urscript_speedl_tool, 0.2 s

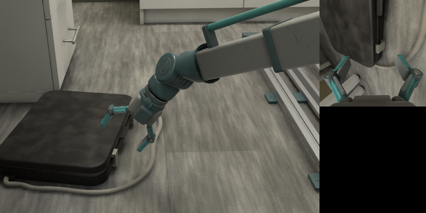R -97 590 940, -58 81 8, 80 59 -12, 96. Camera 689, 0 47 88, 100 0 0

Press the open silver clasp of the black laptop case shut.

speedl(in_tool([0.000, 0.001, -0.189, 0.29, 0.00, 0.00]), a=5)
rq_move(1)
